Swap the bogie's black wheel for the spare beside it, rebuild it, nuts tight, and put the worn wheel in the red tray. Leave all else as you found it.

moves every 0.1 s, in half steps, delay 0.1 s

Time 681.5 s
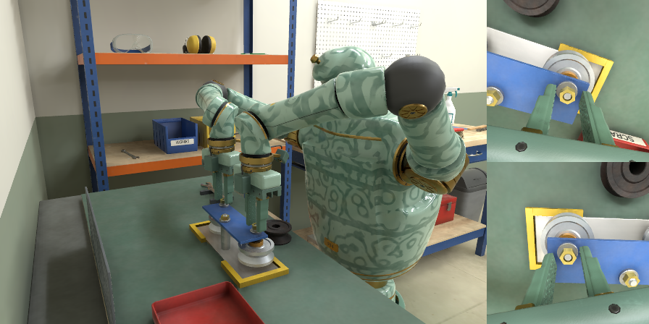C515 R487586467500600500580500439026e476524539 L507585429500600500568500427026e564510390

R503498500502564499500 L501498502500566500500
R501498502503616500500 L501498502500616500500
R501498502503626500500 L501498502500626500500
R501498502503626500500 L503498500502626499500
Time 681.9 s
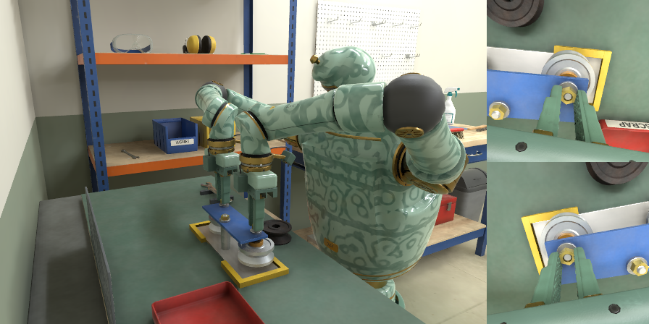C515 R487586467500600500529500404017e476525539 L507585430500600500511500401016e562518385

R501498502502626499500 L503498500502626499500
R503498500502626499500 L503498500500624500500
R502498499503624500500 L503498500500624500500
R502498499503624500500 L503498500502624499500
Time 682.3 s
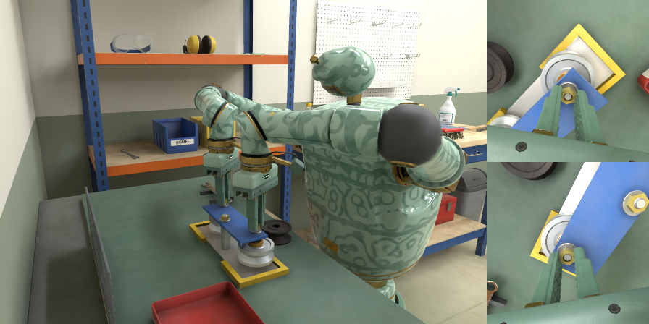C515 R487586467500600500443500418016e475527539 L507585430500600500429500429016e560529381

R502498499502626499500 L501500502502626499500
R500498497500626500500 L500500500500626500500
R500498497501626502500 L500500500500624500500
R500498497501626502500 L500500500500624500500
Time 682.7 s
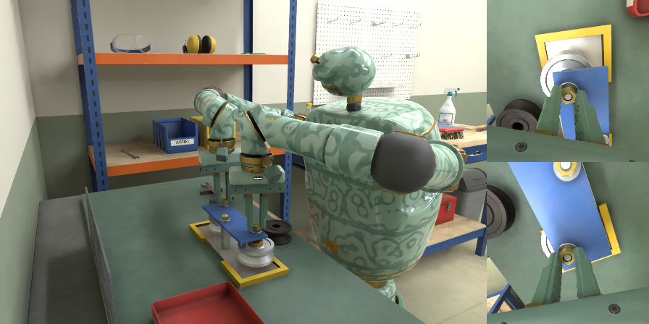C515 R487586467500600500400500494016e475529539 L507585430500600500401500511016e558538379

R497498497500626500500 L500500500500624500500
R497498497500624500500 L500500500502624499500e489554499
R497498497503624500500 L500500500502626499500
R496498498503626500500 L500500500500626500500
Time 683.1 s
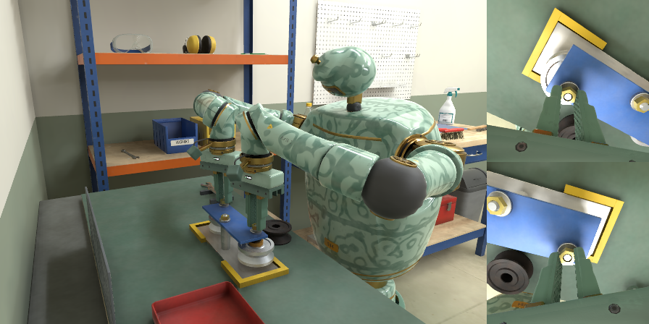C515 R487586467501600501432500574016e474532539 L507585429501600500447500585016e556549380

R496498498501626502500 L500500500501624502500e495526504
R494500499501626502500 L500500500501624502500e498508501
R494500499501618502500 L500500500500618500500e500500500
R494498499501576502500 L500500500500576500500
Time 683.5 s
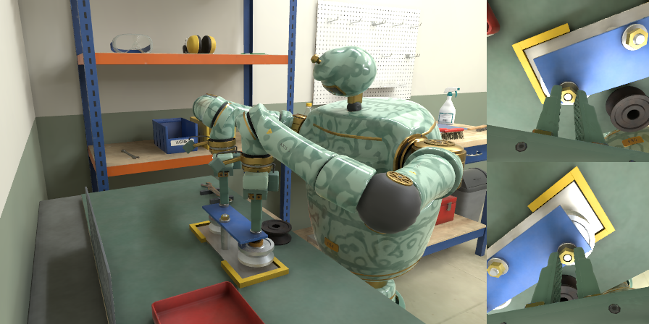C515 R488586467501600500514500599016e473535539 L507586429500600500531500595016e555552380

R496498501501530502500 L500498503500530500500
hold
hold
R496498501498450501513 L500498503500450500513
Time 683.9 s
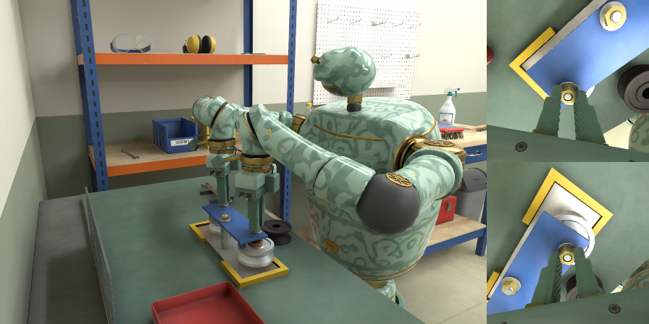C515 R488586467501600500527500596016e472536539 L507586429500600500543500590016e555552380

R496498501497400503500 L500498503500400500500
R496498501497376503500 L500500500500376500500
R501498502498374501500 L502500499500374500500
R503500500498374501500 L502498499500374500500
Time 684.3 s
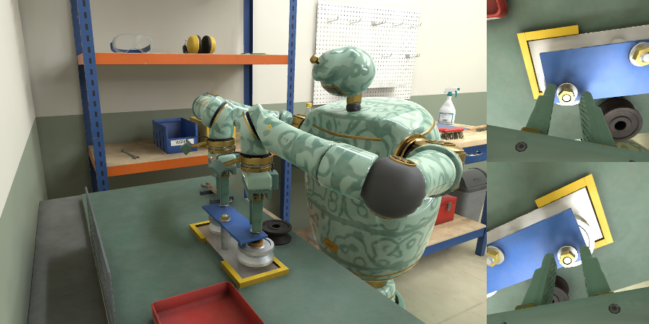C515 R487586467500600500451500587029e473532539 L507586429500600500467500594029e557543379

R502500499498374501500 L500498500500374500500
R501500502497374500500 L501498502500376500500
R501498502497374500500 L503498500498376501500
R501498502497376500500 L503498500498376501500
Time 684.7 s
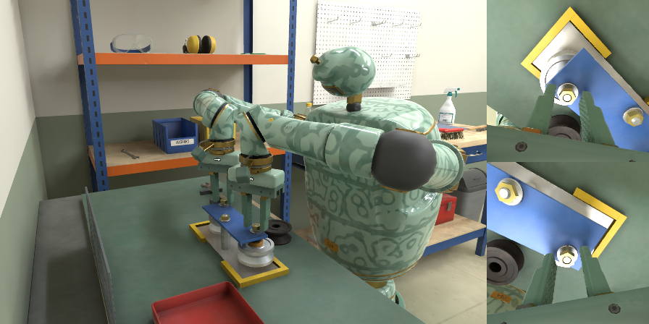C515 R487587467501600500401501516029e474529539 L507586429500600500406500533029e559533380

R500498500498376501500 L500498500500376500500
R500498500498374501500 L500498500500374500500
R502498499497374500500 L500498500500374500500
R503498500497376500500 L501498502498376501500
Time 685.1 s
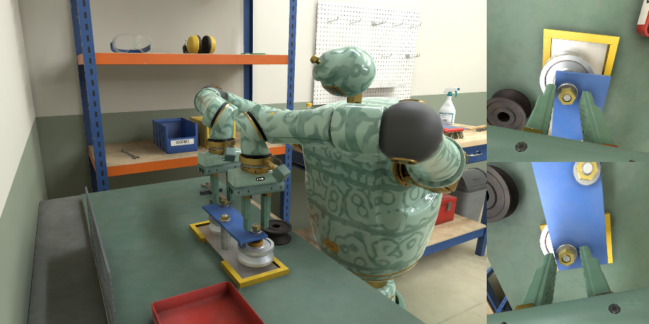C515 R487587467500600500426500433029e475527539 L507586429500600500416500446029e561523383

R503498500497376500500 L501498502498376501500
R501500502498374501500 L503498500500376500500
R500500500498374501500 L502498499501376502500
R500498500497374500500 L500498500501376502500
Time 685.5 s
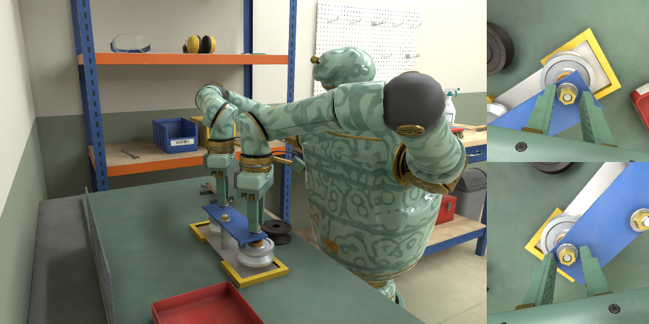C515 R487587467500600500506500400029e476525539 L507586429500600500489500401029e563513388

R503498500497374500500 L501498502500374500500e507472518
R501498502498376501500 L501498502500374500500e501494504
R501500502498392501471 L502500499500392500471e498508494
R502500499500474500500 L502500499500476500500
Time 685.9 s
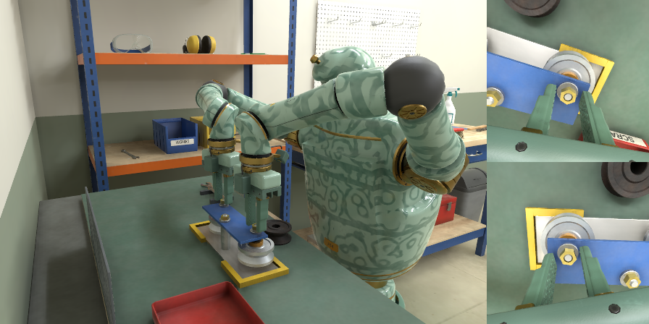C515 R487586467500600500580500439023e477523539 L507586429500600500568500427026e564510390

R500498500500564500500 L501498502500566500500
R500498500502616499500 L501498502500616500500
R500500500502626499500 L503498500500626500500
R500500500503628500500 L503498500500626500500
